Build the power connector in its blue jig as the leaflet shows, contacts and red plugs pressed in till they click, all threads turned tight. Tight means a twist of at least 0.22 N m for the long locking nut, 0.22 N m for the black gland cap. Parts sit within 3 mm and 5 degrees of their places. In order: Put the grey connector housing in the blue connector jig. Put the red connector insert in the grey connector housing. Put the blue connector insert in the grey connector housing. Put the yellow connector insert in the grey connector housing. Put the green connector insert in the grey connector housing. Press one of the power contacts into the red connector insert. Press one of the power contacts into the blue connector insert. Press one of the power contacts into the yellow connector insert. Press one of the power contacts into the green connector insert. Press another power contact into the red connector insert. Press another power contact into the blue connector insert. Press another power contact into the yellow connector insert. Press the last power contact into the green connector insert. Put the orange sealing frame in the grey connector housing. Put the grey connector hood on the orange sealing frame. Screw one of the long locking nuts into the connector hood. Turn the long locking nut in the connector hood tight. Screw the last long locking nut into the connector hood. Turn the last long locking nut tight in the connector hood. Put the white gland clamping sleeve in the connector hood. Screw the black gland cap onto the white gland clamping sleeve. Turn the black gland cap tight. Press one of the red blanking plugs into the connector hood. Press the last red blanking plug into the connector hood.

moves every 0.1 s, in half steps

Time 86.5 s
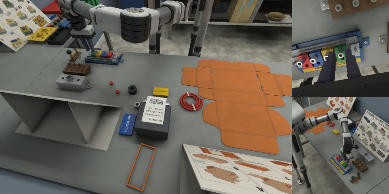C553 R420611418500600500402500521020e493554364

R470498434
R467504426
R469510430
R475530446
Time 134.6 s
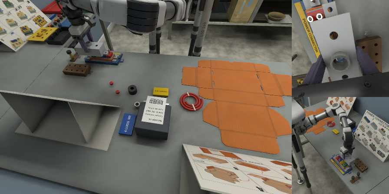C553 R424604413501600500479500402058e499546363

hold
hold
R512500511
R527502521
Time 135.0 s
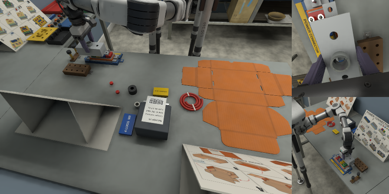C553 R425604414501600500479500402058e500546363

R539502529499500501500
R540502530
R531508522500498500500
R519516514
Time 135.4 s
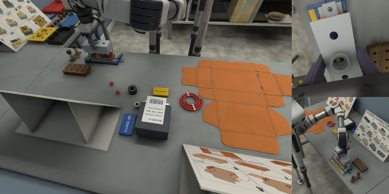C553 R432606420500600500480500402058e502545362

R509524505
R503528503
R500530500
R499530501
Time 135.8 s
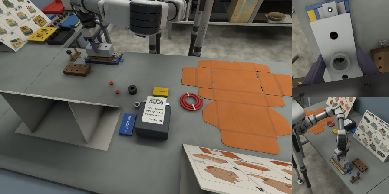C553 R433612420500600500480500402058e502547361

R500530500
R500524500
R501514501
R500504500
hold
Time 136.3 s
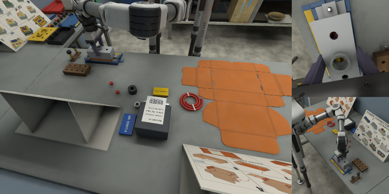C553 R433616420500600500480500402058e501549361

hold
R500504500500500500514
hold
hold
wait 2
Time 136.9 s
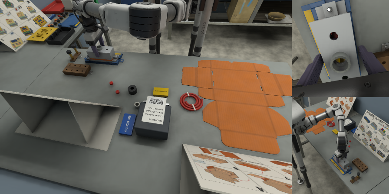C553 R433616420500600500480500402072e501549361

hold
R500488500
R500470500
R499452499
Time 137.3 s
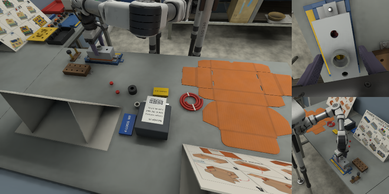C553 R433612420500600500480500402072e501548361

R499446499500498500500
R492452501500492500470
R482470503500482500500
R465488504500468500500
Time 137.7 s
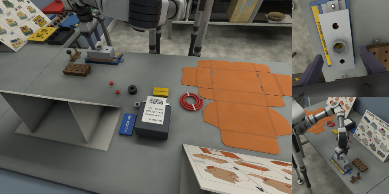C553 R430604420500600500488500401072e501544363

R449498506500452500500
R432500507500438500500e451504529
R420500509500426500500e438526531
R411502510500418500500e436522539
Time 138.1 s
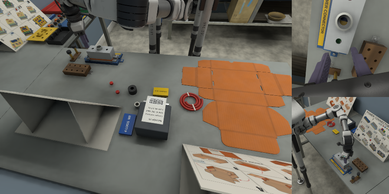C553 R416604422500600500534500406042e492545368

R411502510500416500500e439508548
R411500510500414500500e442500553
R410500511500414500500
R414502510499420501500
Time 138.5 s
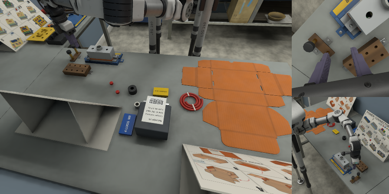C553 R398604423501600501581500442042e479546379

R423500509499428501500
R435500507499440501500
R452502506499454501500
R470510503499472501500
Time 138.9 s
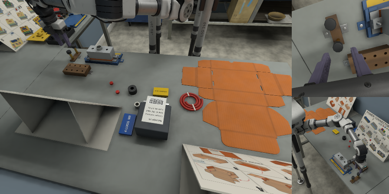C553 R386604424500600500597500477042e470547389

R486520501500486500500
R494520500
R497512500
R500502500
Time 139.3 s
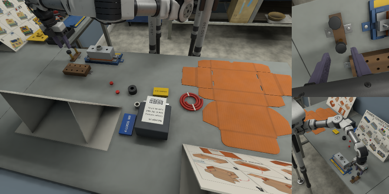C553 R385607424500600500598500480042e468549390

hold
hold
R501518501
R503538503
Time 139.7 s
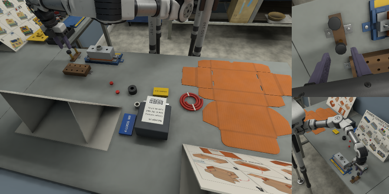C553 R385609424500600500598500480042e469549390

R504548501
R501542499
R500524500
R500510500
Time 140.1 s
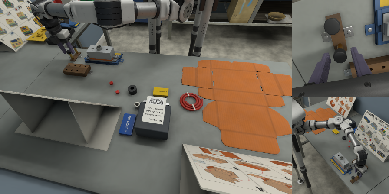C553 R385616424500600500598500480042e468553389

R499500501500500503500
R500500500500498503460
R500500500500498500460
R500500500500500500460
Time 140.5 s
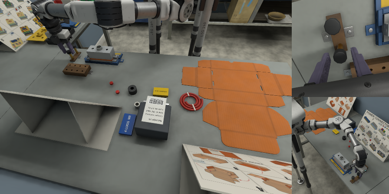C553 R385617424500600500598500481042e469553388

hold
R500500500500500500462
hold
hold
hold
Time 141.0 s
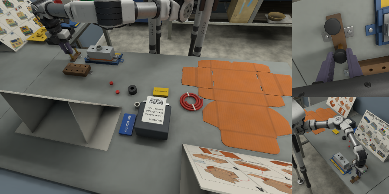C553 R385617424499600500598501481024e468553388

R500480500
R500456500
R504428498
R513412498
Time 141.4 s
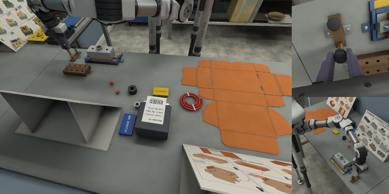C553 R386606424499600500598501481024e469549389

R535412494
R562426491
R585452485e557482438
R602474484499502499500e566496428
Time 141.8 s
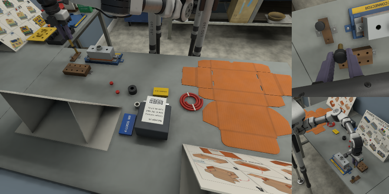C553 R399593423499600500598501481024e478541382

R618492481e580504419
R633498479e587512417
R640500477501502499500e597514420
R640502477e602504433
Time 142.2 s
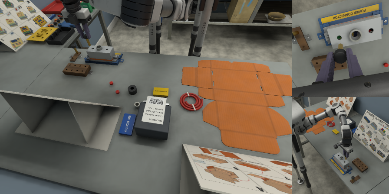C553 R426593419499600500598501479024e496542367

R632502481e601496446
R621502484e594498457
R597506487e579502468
R573512490e558510477
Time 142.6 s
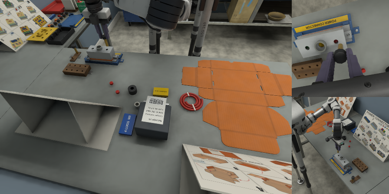C553 R448593417499600500598501479024e515542358

R545528494
R524546497
R510550498
R503540500
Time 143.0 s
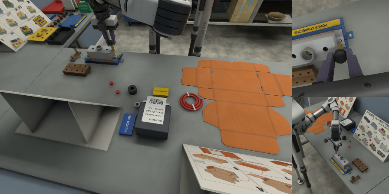C553 R453602416500600500598500479024e520545355

R500522500
hold
R500502500
hold
R500502500
R499510501
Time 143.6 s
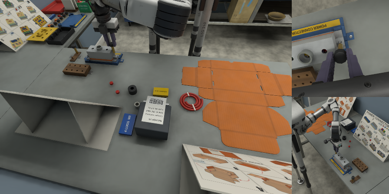C553 R453604416500600500598500479024e520546355

R499520501
R499524501
R500522500
R500516500
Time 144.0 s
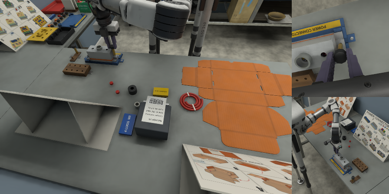C553 R453608416500600500598500479024e519548355

hold
hold
R500502500500540500500
R500502500500580500500
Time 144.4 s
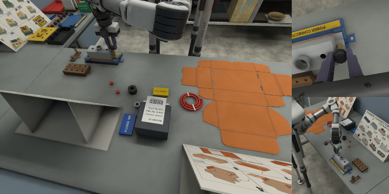C553 R453609416500600500596500471024e519549354

R500502500500610500500e491542492
R499502499500622500500
R499502499500628500500
R499502499499628501500
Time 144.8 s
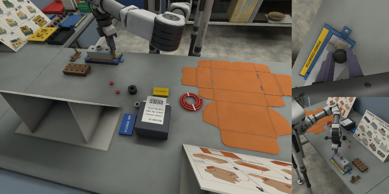C553 R453609416500600500545500411024e517557353

R499502501499628501500e490538496
R499502501499628501500
R497502500500628500500
R499502499500628500500e500504500
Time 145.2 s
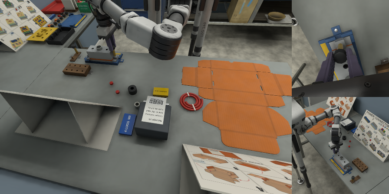C553 R453609416500600500459500409024e515564352

R500502500499628501500
R500502500499628501500
R500502500499628501500e503494500
R500502500500628500500
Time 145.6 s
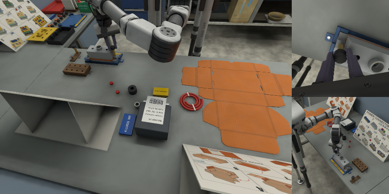C553 R453609416500600500403500475024e515564352

R499502501499628501500
R500502500499628501500e499502501
R500502500499628501500e501492501
R500502500499628501500
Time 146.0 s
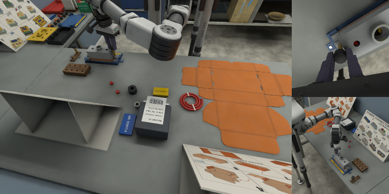C553 R453609416500600500420500560024e516563352

R500502500500628500500e500502500
R500502500500628500500e501492501
R500502500500626500500
R500502500499624501500
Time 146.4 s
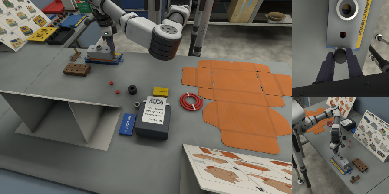C553 R453609416500600500496500600024e516564352

R500502500499616501500
R500502500500602500511
R500502500500564500500
R500502500499526501500
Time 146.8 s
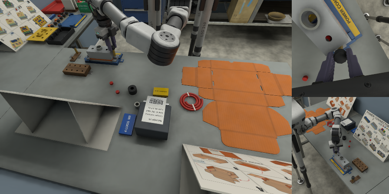C553 R453609416500600501560499580024e514569352

hold
hold
hold
hold
hold
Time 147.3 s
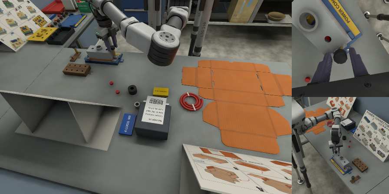C553 R453610416500600500561500579035e514569352

R500500500500470500500
R500500500501436499500
R500500500501404499500
R500500500500386500500
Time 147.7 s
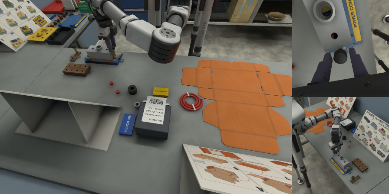C553 R453610416500600500517500599035e515566352

R500500500500376500500
R500500500500372500500
R500500500501372501500
R500500500501372501500
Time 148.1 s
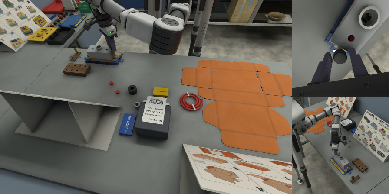C553 R453610416499600500434500575035e517559353

R500500500501374499500
R500500500501374499500
R500500500500374500500
R501500501500372500500
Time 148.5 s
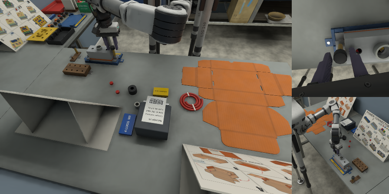C553 R452610416500600499400500496035e518550354

R501500501501372501500
R500500500501374501500e510464509
R500500500500374500500e500492503
R500500500500374500500e500498500
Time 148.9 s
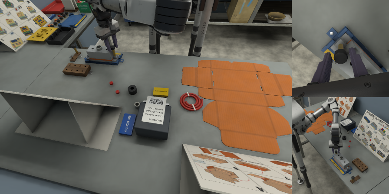C553 R453610416500600500440500420035e520544356

R500500500500372500500e498512496
R500500500500372500500
R500500500501374501500e503506497
R500500500500374500500e501500499
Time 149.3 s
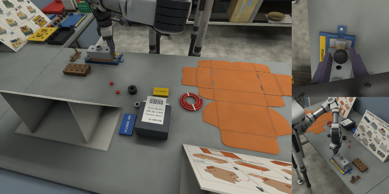C553 R453610416500600500524500403035e520544356

R500500500500374500500e499504499
R500500500500372500500e499498501
R500500500500372500500e503492503
R500500500500376500500e500500500
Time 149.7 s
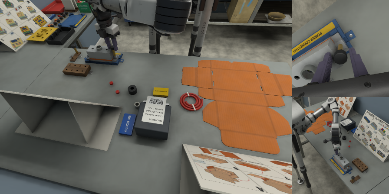C553 R453610416500600500591500458035e520544356

R500500500500392500500e500500500
R500500500500414500465
R500500500500450500500
R500500500500480500500
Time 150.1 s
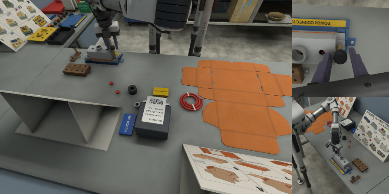C553 R453609416500600500600500507035e520542356

R500500500
hold
hold
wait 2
R500500500500530500500
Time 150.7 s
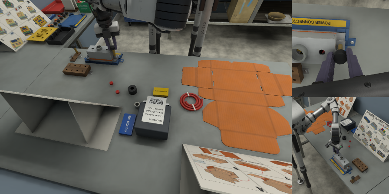C553 R453610416500600500600500508024e520542356

R500500500500562500500
R500500500500596500500
R500500500500614500500e493544486
R500500500500624500500
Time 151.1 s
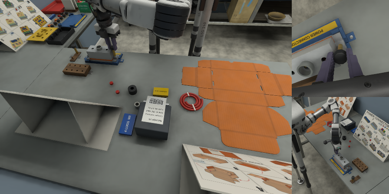C553 R453610416500600500587500451024e519548354

R500500500500626500500
R499500499500628500500e491544492
R497500500500628500500
R499498501499626501500
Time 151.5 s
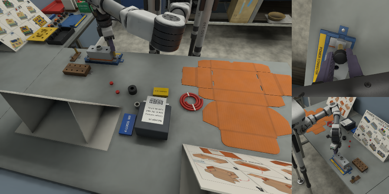C553 R453610416500600500517500401024e517557353

R499498501499626501500
R500498500500628500500e493536496
R500500500500628500500
R500500500500626500500e499510499
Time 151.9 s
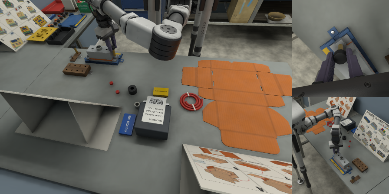C553 R453610416500600500434500425024e515564352

R500498500499626501500e501492501
R500498500499628501500
R500500500500628500500e500502500
R500500500500628500500e503494500
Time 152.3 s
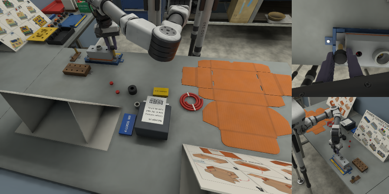C553 R453610416501600500400501504024e515564352

R500498500499626501500
R500498500499626501500
R500500500500628500500e504494498
R500500500500628500500
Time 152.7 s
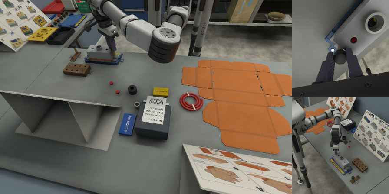C553 R453610416500600500440500580024e515565352

R500500500500628500500
R500500500500628500500e499496501
R500500500500624500500
R500500500499606501500
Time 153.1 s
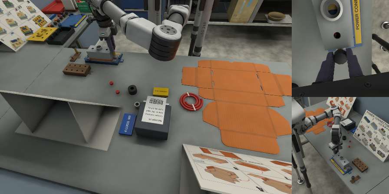C553 R453610416500600500524500597024e516564352

R500498500500584500511
R500498500500550500500
hold
hold
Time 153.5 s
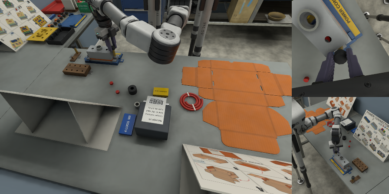C553 R453610416500600500560500580024e515567352

hold
R500500500
hold
hold
R500500500500470500500
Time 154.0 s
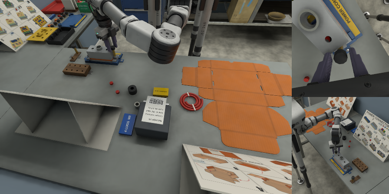C553 R453610416500600500559500581035e515567352

R500500500500436500500
R500500500500404500500
R501502501500386500500
R500500500500376500500
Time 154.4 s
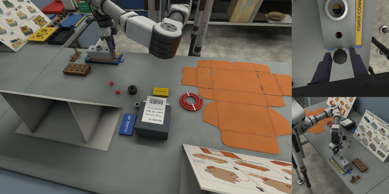C553 R453610416500600500493500600035e516562352

R500500500501374501500
R500500500501374501500
R501500501501374499500
R500500500501372499500
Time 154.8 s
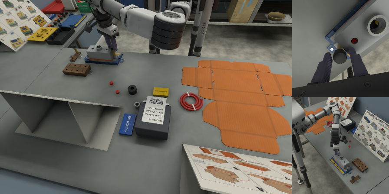C553 R453610416500600500419500558035e518555353

R500500500500372500500
R500500500500374500500e512450511
R500500500500374500500
R500500500500372500500e506480505
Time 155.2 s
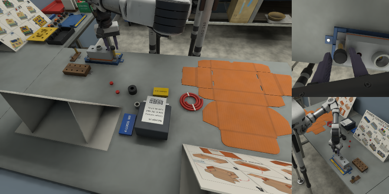C553 R453610416500600500404500473035e519545355

R500500500500372500500e503496500
R500500500501374501500e500510497
R500500500500374500500e501500499
R501500501500374500500e500502500
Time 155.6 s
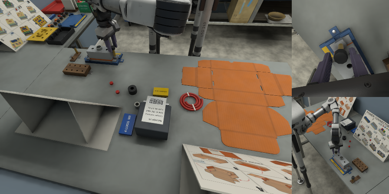C553 R453610416500600500460500408035e519545355

R500500500500372500500e500500500
R500500500500372500500e501494501
R500500500500374500500e501500499
R500500500500374500500e503490503
